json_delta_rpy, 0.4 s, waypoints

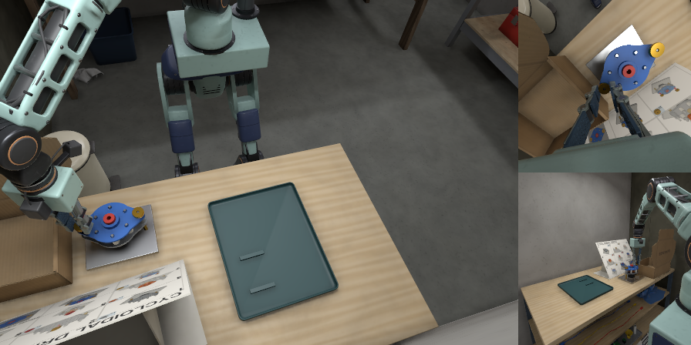R 523 -379 117, -1 0 -100, 37 93 0, 24. Base. Camera 905 -142 806, -51 21 -83, 27 96 8

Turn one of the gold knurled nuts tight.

{"arm": {"position": {"x": -1.7, "y": -0.7, "z": 1.0}, "rotation": {"roll": 0.1, "pitch": -0.1, "yaw": -50.2}, "grip": 0.00}}
